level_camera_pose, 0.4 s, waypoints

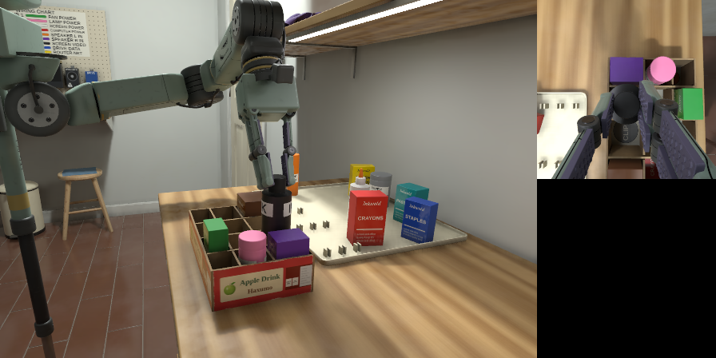R 14 126 490, 14 91 -40, -94 -1 -34, 25. Base. Camera 1082, 0 26 97, 100 -2 0
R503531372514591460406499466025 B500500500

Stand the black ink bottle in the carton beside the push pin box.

R504540372514591460406500466015
